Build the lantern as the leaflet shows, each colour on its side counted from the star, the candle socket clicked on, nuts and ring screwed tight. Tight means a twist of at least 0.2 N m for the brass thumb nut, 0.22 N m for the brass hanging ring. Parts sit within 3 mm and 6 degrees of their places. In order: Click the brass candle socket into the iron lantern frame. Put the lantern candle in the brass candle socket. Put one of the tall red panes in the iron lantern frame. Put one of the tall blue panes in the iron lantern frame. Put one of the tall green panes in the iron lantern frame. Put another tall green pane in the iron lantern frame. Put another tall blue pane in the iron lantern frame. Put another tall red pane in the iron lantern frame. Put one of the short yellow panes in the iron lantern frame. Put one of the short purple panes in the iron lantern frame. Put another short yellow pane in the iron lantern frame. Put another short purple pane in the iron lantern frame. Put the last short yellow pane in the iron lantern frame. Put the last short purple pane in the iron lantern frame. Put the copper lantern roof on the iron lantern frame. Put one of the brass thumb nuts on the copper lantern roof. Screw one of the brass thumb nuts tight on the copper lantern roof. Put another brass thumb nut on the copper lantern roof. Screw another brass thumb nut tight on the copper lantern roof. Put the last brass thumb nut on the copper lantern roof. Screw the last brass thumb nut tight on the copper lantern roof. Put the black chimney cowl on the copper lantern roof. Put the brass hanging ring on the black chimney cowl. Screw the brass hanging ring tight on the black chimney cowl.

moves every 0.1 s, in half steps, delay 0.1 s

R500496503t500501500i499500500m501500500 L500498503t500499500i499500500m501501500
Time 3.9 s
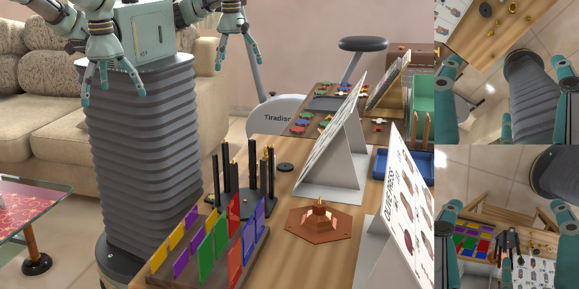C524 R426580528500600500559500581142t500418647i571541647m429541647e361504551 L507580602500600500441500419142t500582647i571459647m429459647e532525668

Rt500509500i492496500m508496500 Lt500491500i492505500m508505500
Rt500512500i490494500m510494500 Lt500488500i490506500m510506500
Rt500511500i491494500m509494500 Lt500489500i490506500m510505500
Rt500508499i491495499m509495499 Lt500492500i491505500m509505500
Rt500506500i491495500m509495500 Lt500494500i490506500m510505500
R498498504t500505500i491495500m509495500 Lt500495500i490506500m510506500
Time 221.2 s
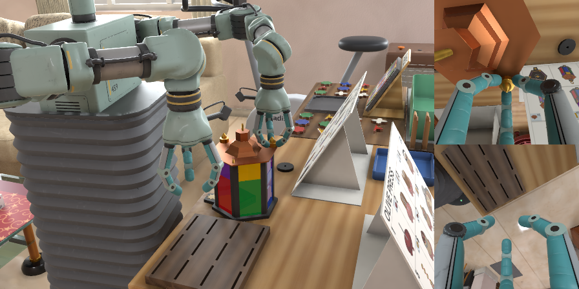C524 R481599437500600500515500401044t500470647i526515647m474515647e415537412 L529618524500600500495500600019t500518645i515492645m485491645e517550593

L498498504500574500500i479511487m520512487
L498498504500620500500m519512488
L500498503500648500500i481512488m520511488
L500498503500660500500i481513487m521511487
L500498503500662500500
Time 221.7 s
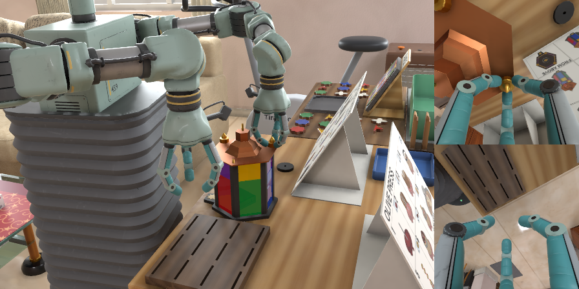C524 R481599437500600500515500401044t500470647i526515647m474515647e415537412 L529618524500600500562500578018t500518645i515491645m485492645e516546592

L500498503500664500500
L500498503500664500500i481512488m520510488
L500498503498664501500
L500496503498666501500
L500496503500666500500
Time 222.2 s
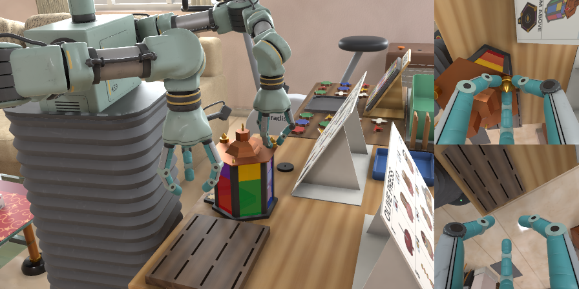C524 R481599437500600500515500401044t500470647i526515647m474515647e415537412 L529618524500600500598500478018t500518645i515491645m485492645e516543592

L498498501500666500500
L498498501500664500500
L498498501500664500500
L498498501498664501500
L498498501500664500500
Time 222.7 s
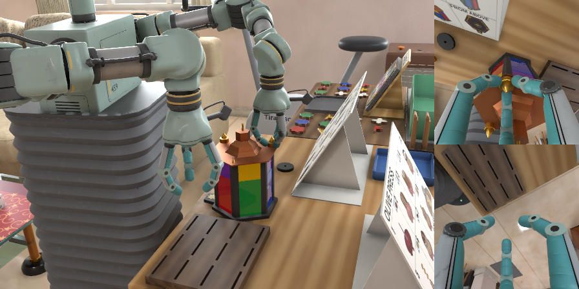C524 R481599437500600500515500401044t500470647i526515647m474515647e415537412 L529618524500600500512500401018t500518645i515491645m485492645e515539591

L498498501500664500500
L498498501500666500500
L498498501500666500500
L498498501498666501500
L497498502498664501500
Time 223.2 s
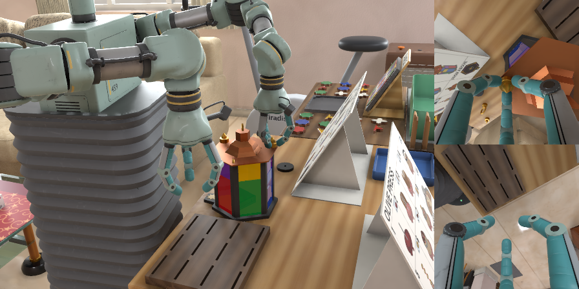C524 R481599437500600500515500401044t500470647i526515647m474515647e415537412 L529618524500600500422500438018t500518645i514491645m485492645e514537590

L497498502500664500500t500486493i482513488m521510488
L497498502500664500500
L497498502500664500500
L497496502500638500500t500492497i490507495m511505495
L497496502500590500500t500499500i499500500m500501500
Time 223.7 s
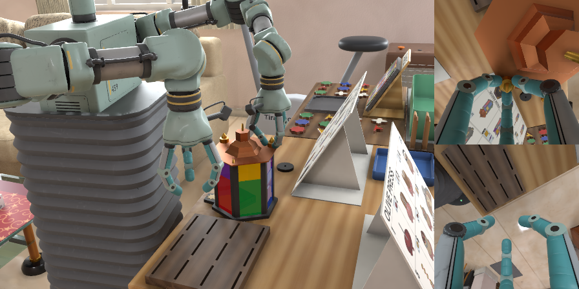C524 R481599437500600500515500401044t500470647i526515647m474515647e415537412 L529618524500600500409500541019t500518645i515491645m485492645e514536590

Lt500501500i501499500m499499500
L498498504500516500500t500501500i501499500m499499500
Lt500501499
hold
L500492503500474500500m501500499
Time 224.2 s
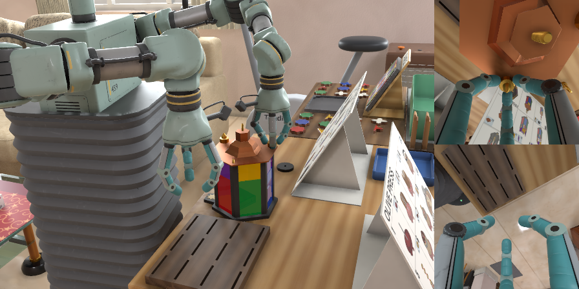C524 R481599437500600500515500401044t500470647i526515647m474515647e415537412 L529618524500600500419500558023t500520645i516489646m482491646e514536590

L500480503500426500500i500501499
L500476503500380500500
L497480502500350500500i500501499
L497488502500340500500t500501501i502499501m499499501
L497494502500336500500t500502501i503498501m498498501
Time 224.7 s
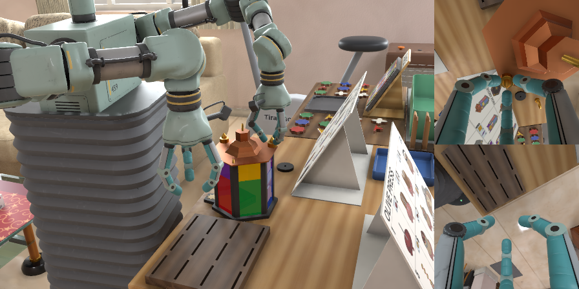C524 R481599437500600500515500401044t500470647i526515647m474515647e415537412 L529615524500600500402500478024t500521645i517490645m483490645e514535590

L500498503500336500500t500502501i503498501m497498501
L500498503500336500500t500502501i503499501
L500498503500336497500
L497496502500336497500m499499501
L497496502499336498500
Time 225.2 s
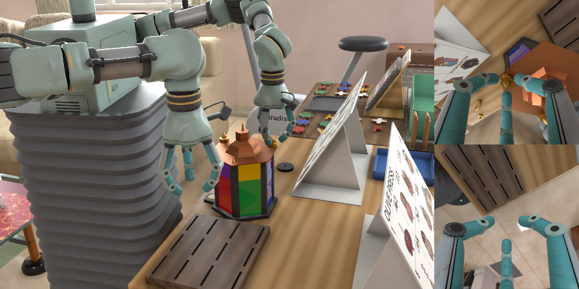C524 R481599437500600500515500401044t500470647i526515647m474515647e415537412 L529615524500600500477500403030t500523646i520489646m480488646e514536590

L497498502500336500500
L498498504500334500500
L498498504500334500500
L497498502500334500500
L497498502500336500500
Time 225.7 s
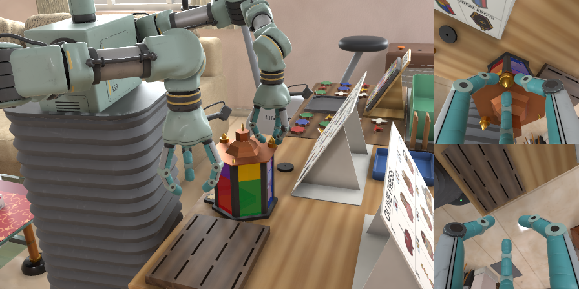C524 R481599437500600500515500401044t500470647i526515647m474515647e415537412 L529615524500600500571500429030t500523646i520489646m479488647e515538591

L498498501500336500500e504524499
L500496503499336498500
L500498503500336500500
L498498504500336500500
L497500502500336500500
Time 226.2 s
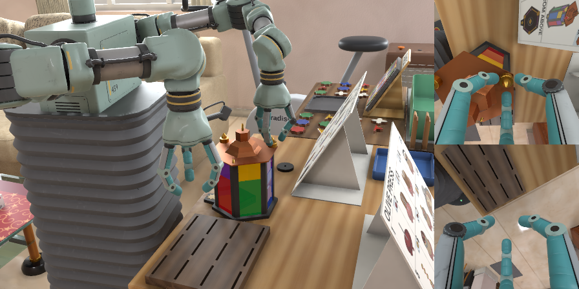C524 R481599437500600500515500401044t500470647i526515647m474515647e415537412 L529615524500600500594500533030t500523646i520489646m479488647e516542592

L497504502502336499500
L497510502500336500500
L498514501500334500500
L500514503500362500500t500496500i496502500m505503500
L500510503500410500500
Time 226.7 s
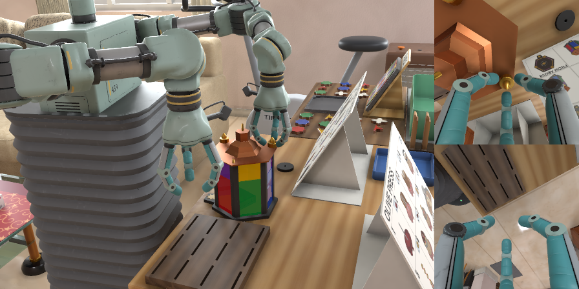C524 R481599437500600500515500401044t500470647i526515647m474515647e415537412 L529617524500600500513500599029t500522646i520489646m480488647e517547593

Lt500499500i499500500m502501499
L497500502500484500500t500494498i492504497m508505496
Lt500491496i489506494m511506494
Lt500492497i490506495m510506495
Lt500492496i489506494m511506494
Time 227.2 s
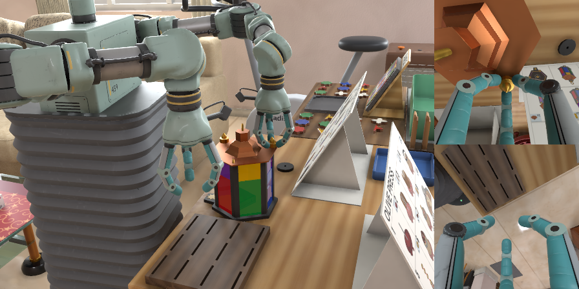C524 R481599437500600500515500401044t500470647i526515647m474515647e415537412 L529618524500600500494500600020t500518645i516491646m485491645e517548593

Li489506495
Lm511507495
Lt500491496i488506494m511507494
Lt500490496i487507494m512508494
Li487507493m513508493
L497496502499526498500
L497496502500574500500i487507493
L498496504500620500500
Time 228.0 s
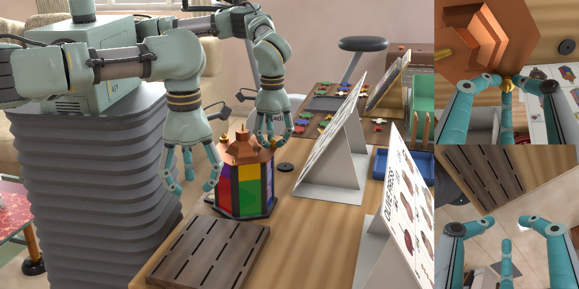C524 R481599437500600500515500401044t500470647i526515647m474515647e415537412 L529618524500600500500500600019t500518646i515491645m485492645e517548593

L500496503500650500500
L500498503500660500500
L500496503500664500500t500489495i487509493m515507492
L500498503500664500500i488509493m515506492
L500498503500664500500t500490495
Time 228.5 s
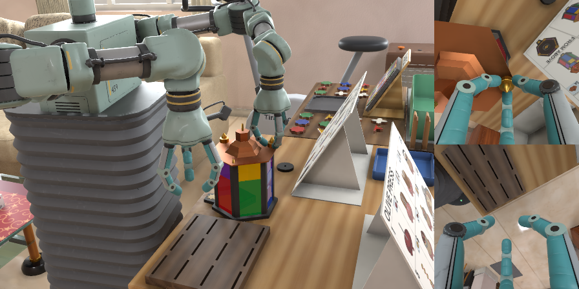C524 R481599437500600500515500401044t500470647i526515647m474515647e415537412 L529618524500600500590500544019t500518646i515490645m485492645e516544592

L500496503500664500500
L500496503500664500500
L500496503500664500500
L500496503500666500500t500490495i487510492m515508492
L500496503500666500500
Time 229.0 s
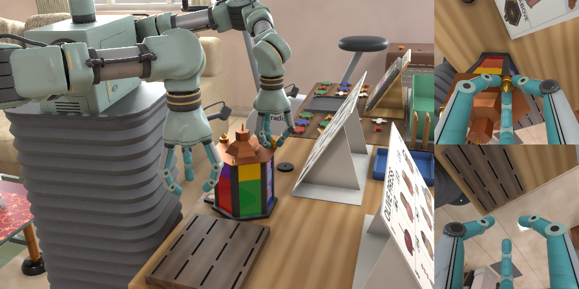C524 R481599437500600500515500401044t500470647i526515647m474515647e415537412 L529618524500600500579500438019t500518645i515490645m485491645e515541591

L500496503500666500500
L500498503500664500500
L498496501500664500500
L498496501500664500500t500489495i486510492m516508491
L498496501500664500500
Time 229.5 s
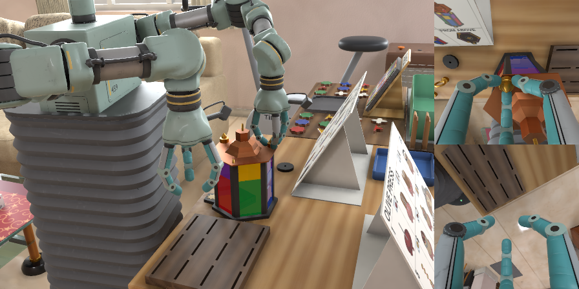C524 R481599437500600500515500401044t500470647i526515647m474515647e415537412 L529618524500600500489500401019t500518645i515491645m485492645e515538590

L498496501500666500500
L498496501500666500500
L498496501500666500500
L498496501501664502500
L498496501501664502500
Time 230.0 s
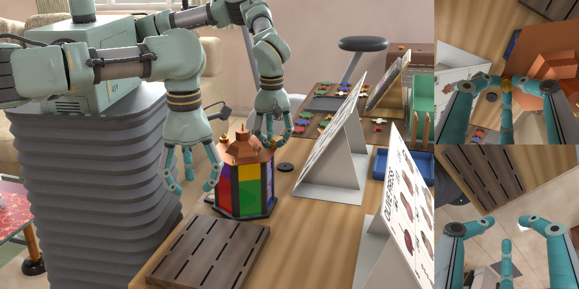C524 R481599437500600500515500401044t500470647i526515647m474515647e415537412 L529618524500600500406500467019t500518645i515491645m485492645e514537590

L498496501500664500500
L497496502498638501500t500494498i493505497m509503496
L497496502498590501500t500499500i500500501m501500500
L497496502500544500500t500501500i501499500m499499500
Lt500502500i502499500m498499500
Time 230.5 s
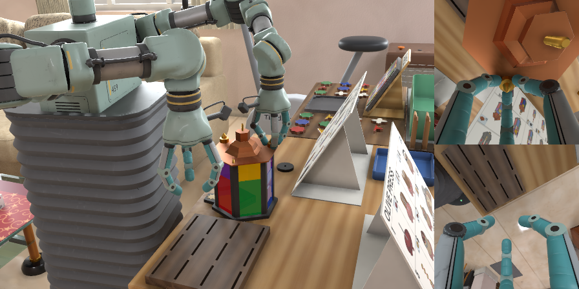C524 R481599437500600500515500401044t500470647i526515647m474515647e415537412 L529618524500600500417500556022t500519646i516490646m483491646e514536589

Lt500502499i502500499
hold
hold
hold
L500490503500474500500t500499500
L500480503500426500500
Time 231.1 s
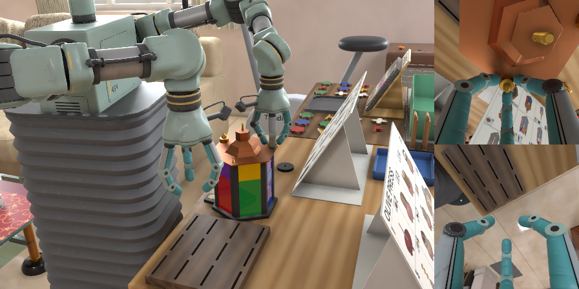C524 R481599437500600500515500401044t500470647i526515647m474515647e415537412 L529618524500600500418500558025t500521645i518490645m482491646e514536589

L500474503500380500500
L498480504500352500500t500501501i501499501m499499500
L498488504499340498500t500502501i502499501m499498500
L498494504499336498500t500502501m498498501
L497498502499336498500
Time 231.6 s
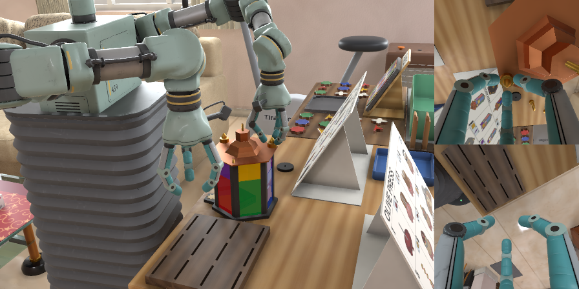C524 R481599437500600500515500401044t500470647i526515647m474515647e415537412 L529615524500600500402500478027t500522646i519489646m481490646e514535590

L497498502500336500500t500501500i501499500
L497498502500336500500t500501500
L500498503500334500500
L500498503499336498500
L498498501499336498500
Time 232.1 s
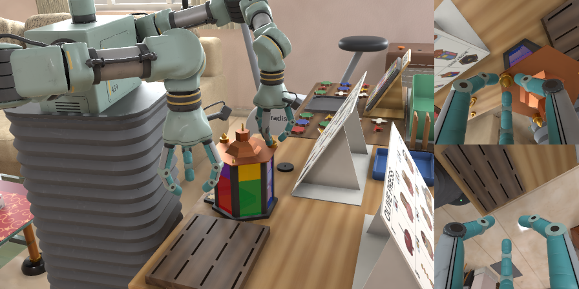C524 R481599437500600500515500401044t500470647i526515647m474515647e415537412 L529615524500600500489500401030t500523646i520488646m480489647e514536590

L497496502499336498500
L497498502500336500500
L498498504500334500500
L497498502500334500500
L498498501500334500500
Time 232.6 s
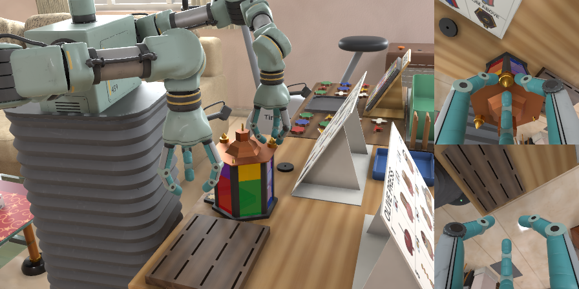C524 R481599437500600500515500401044t500470647i526515647m474515647e415537412 L529615524500600500578500438030t500523646i520488646m480489647e515538591

L497498502500336500500
L500496503500336500500
L498496504500336500500
L498500504500336500500
L497504502500336500500
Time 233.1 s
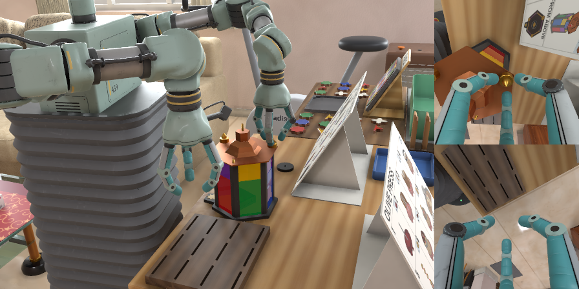C524 R481599437500600500515500401044t500470647i526515647m474515647e415537412 L529615524500600500585500553030t500523646i520488646m480489647e515541592

L498510501502336499500
L500514503500336500500
L500516503500362500500t500495500i497503500m504502500
L498510504499410498500
Li497502500
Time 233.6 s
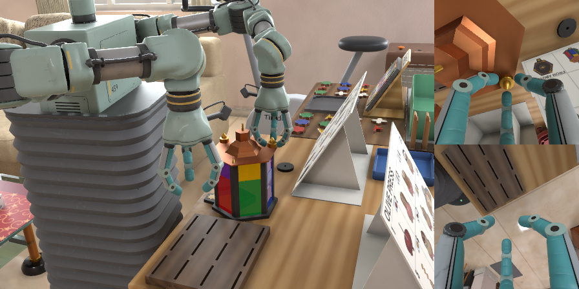C524 R481599437500600500515500401044t500470647i526515647m474515647e415537412 L529617524500600500506500600026t500521646i519489646m481489647e516546593

L497498502500484500500t500496498i494503498m507504497
L498498501500520500500t500492496i489506495m512507494
L498498501500568500500t500494497i492505496m509505495
L498498501500610500500i493504496
L497496502500638500500
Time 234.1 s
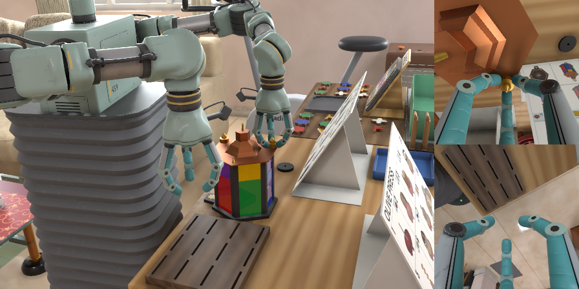C524 R481599437500600500515500401044t500470647i526515647m474515647e415537412 L529618524500600500513500599020t500518646i516491646m484492646e516545592

L497496502500646500500t500494497i492505496
L498496501500650500500t500492496i490506495m511505494
L500496503500650500500t500490495i488508493m514506493
L500496503500652500500t500488495i486509492m515507492
L498496504500652500500i485510491m516508491
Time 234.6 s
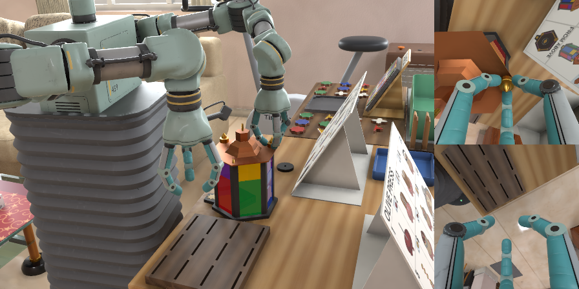C524 R481599437500600500515500401044t500470647i526515647m474515647e415537412 L529618524500600500590500543019t500518645i516491645m485492646e516542591

L498496504500652500500t500488495
L497496502500652500500
L500496503498650501500t500489495i486510492m515508492
L500496503500650500500
L500496503500650500500t500490496i487509493m514507493
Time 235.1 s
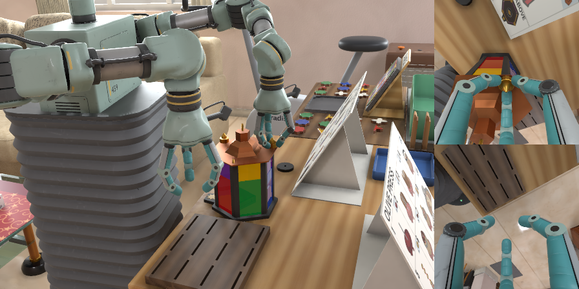C524 R481599437500600500515500401044t500470647i526515647m474515647e415537412 L529618524500600500583500445019t500517645i516491645m485492646e515540591

L500496503500652500500i488509493
L500496503500652500500t500491496
L500496503500652500500i489509494m513506493
L500496503500652500500t500492496i490508494m513506494
L500496503500652500500i491508495m512506494
